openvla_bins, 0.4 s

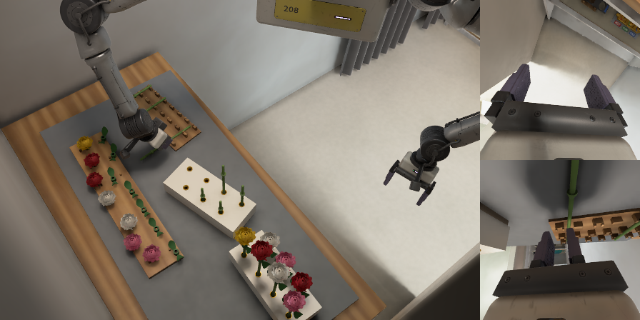R -243 -63 1496, 29 23 93, -73 -57 37, 24. L 470 83 1351, -23 73 65, -79 -53 31, 94. Base. Camera 2131, 2 -54 -84

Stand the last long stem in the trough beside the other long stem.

121 121 138 143 151 136 66 128 128 128 128 128 128 255 128 128 128
